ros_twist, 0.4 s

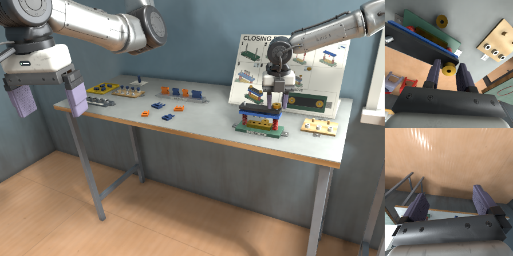R 547 -257 1118, 0 0 -100, 0 -100 0, 94. L 68 182 912, 0 0 -100, 1 100 0, 36. Base. Camera 968 80 1304, -87 -18 -47, -16 98 -8

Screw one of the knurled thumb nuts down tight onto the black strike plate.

right_twist: {linear: {x: 0.000, y: 0.000, z: 0.000}, angular: {x: 0.00, y: 0.00, z: 0.00}}
right_gripper: {position: 0.094}
left_twist: {linear: {x: -0.001, y: -0.001, z: 0.000}, angular: {x: 0.00, y: 0.01, z: 2.01}}
left_gripper: {position: 0.036}
cmd_vel: {linear: {x: 0.000, y: 0.000}, angular: {z: 0.000}}
